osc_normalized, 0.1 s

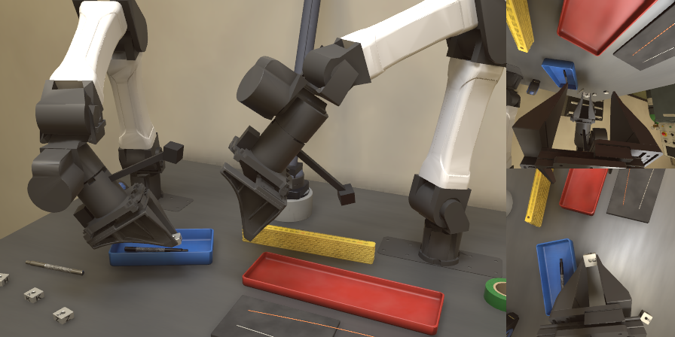R 315 -72 80, -25 47 -85, 89 45 -1, 19. L 268 44 107, 21 -56 -80, 94 35 0, 75. Camera 911 331 456, -85 -38 -35, -41 91 0

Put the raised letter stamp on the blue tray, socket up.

[-0.110, -0.010, -0.028, -0.071, -0.044, -0.010, 0.75, 0.008, 0.129, 0.021, 0.003, -0.004, 0.002, -1.00]
